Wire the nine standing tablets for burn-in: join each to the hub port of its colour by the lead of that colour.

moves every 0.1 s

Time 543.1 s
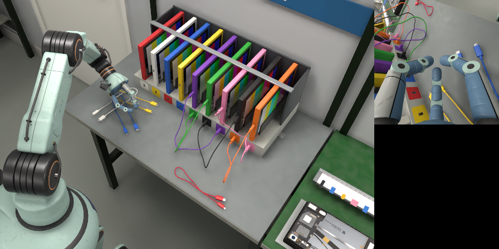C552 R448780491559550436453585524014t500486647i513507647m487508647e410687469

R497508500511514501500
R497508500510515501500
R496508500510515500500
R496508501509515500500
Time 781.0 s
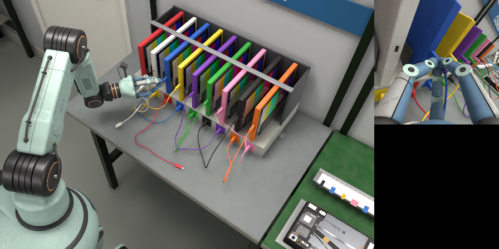C552 R473763508596499527527500404000t500495648i506505649m494505649e414680466

R504500504
R504500505
R505500506
hold
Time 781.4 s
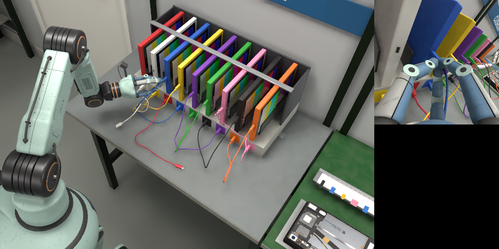C552 R473763509596499527527500404000t500496648i506506649m494506649e414681466

hold
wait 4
R504500503
R502500501
R501500499
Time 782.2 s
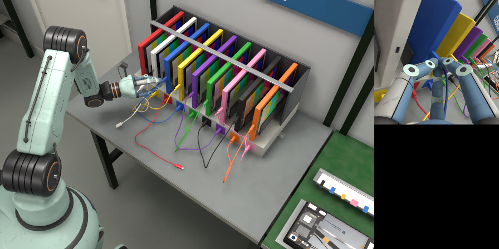C552 R473763508596499527527500404000t500496648i506506649m494506649e414680466

R499500497
R498500496
R498500497i488491493
R498500497t500512494i487491492m513491492
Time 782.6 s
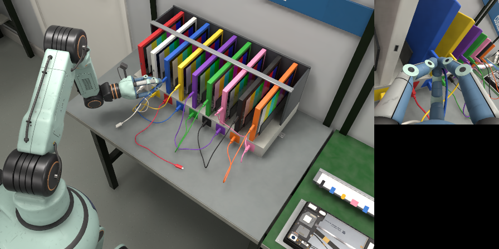C552 R473763508596499528528500404000t500495649i506504649m494504649e414680465

Ri485491491m514491491
Rt500514493i484490490m516490490
hold
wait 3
R500500500
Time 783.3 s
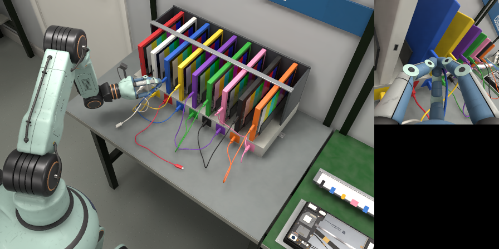C552 R472763507596499528528500404000t500494649i506504649m494504649e414680465

hold
hold
hold
R500500500
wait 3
